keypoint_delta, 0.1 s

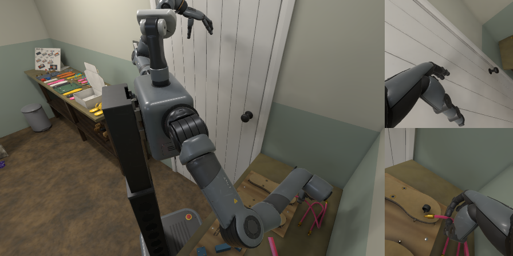R 457 776 524, -12 99 5, 69 5 72, 0, tips 18 35 108, 24 53 110, 6 45 63, -14 43 56. L 32 188 1115, 19 94 27, -98 19 2, 96, tips 17 13 122, 29 -106 123, 6 -107 125, -18 -107 121. Base. Camera 848, -2 58 81, 100 3 0

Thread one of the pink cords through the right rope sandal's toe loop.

R489497509491497492482498498t501507496i500492495m500500500r500499501 L500500501 B500500500
